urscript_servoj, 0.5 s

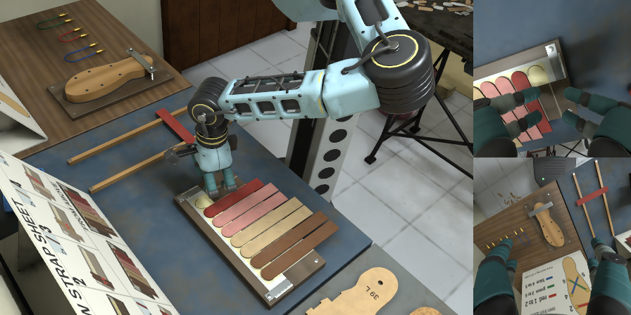R joints 111 16 -93 77 109 -97 -28, 489 -27 1150, 0 0 -100, 0 100 0, 112, tips 19 -66 131, 19 66 131, -19 66 131, -19 -66 131. L joints 68 90 -96 121 76 -67 130, 332 377 864, -3 -1 -100, 12 -99 1, 27, tips 18 21 110, 19 -22 110, -19 -21 109, -19 21 109. Torso joints 740. Base. Camera 474 974 1590, -21 -66 -72, -97 24 6
servoj([1.9342, 0.2714, -1.6173, 1.3475, 1.9017, -1.6980, -0.4816]) # right
rq_move(0) # right
set_thumb([0.019, -0.066, 0.131]) # right
set_index([0.019, 0.066, 0.131]) # right
set_middle([-0.019, 0.066, 0.131]) # right
set_ring([-0.019, -0.066, 0.131]) # right
servoj([1.1921, 1.5742, -1.6835, 2.1120, 1.3342, -1.1737, 2.2761]) # left
rq_move(193) # left
set_thumb([0.018, 0.021, 0.110]) # left
set_index([0.019, -0.022, 0.110]) # left
set_middle([-0.019, -0.021, 0.109]) # left
set_ring([-0.019, 0.021, 0.109]) # left
set_torso([0.740])
set_base([0.000, 0.000, 0.0000])

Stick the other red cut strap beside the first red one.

servoj([1.9331, 0.2720, -1.6181, 1.3511, 1.9008, -1.6958, -0.4791]) # right
servoj([1.2785, 1.1262, -1.7485, 2.1541, 1.2220, -1.2754, 1.9483]) # left
rq_move(195) # left
set_index([0.019, -0.021, 0.109]) # left
set_middle([-0.019, -0.022, 0.109]) # left
set_torso([0.741])
set_base([0.000, 0.000, -0.0001])
